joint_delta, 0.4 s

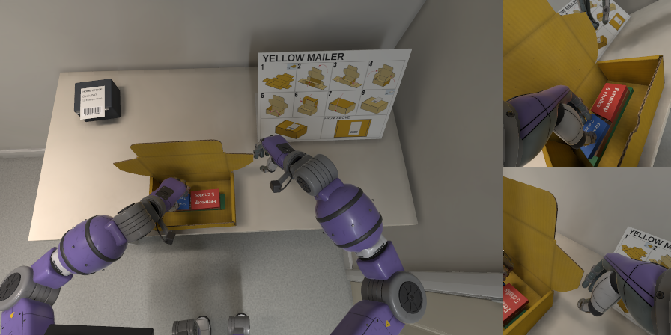R joints 88 57 -52 99 75 -58 26, 590 -202 956, 1 32 -95, 97 24 9, 22, tips 15 28 124, 21 65 126, 4 66 125, -12 66 122. L joints 81 34 -62 113 38 -76 36, 518 39 859, 3 4 -100, -87 50 -1, 22, tips 15 -28 124, 21 -65 125, 4 -65 125, -13 -66 122. Torso joints 389. Base. Camera 316 -150 1721, 32 -3 -95, -6 -100 1

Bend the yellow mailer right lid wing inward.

R463536502635436498618501t500499500i500500499m500500501r500500500 L491502496495492511499501t501500501i501499501m500500500r500500500 B500500500
